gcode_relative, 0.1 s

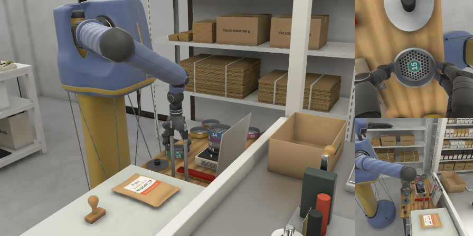R 518 -179 793, 0 -1 -100, -97 26 0, 94, tips 0 -58 177, 15 58 178, -15 58 178. Base. Camera 1410 -1474 1556, -53 77 -36, 83 55 -4

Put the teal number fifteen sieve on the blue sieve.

G91 G1 X0.2 Y0.0 Z4.9 A0.0 B0.0 C0.0 S79.0
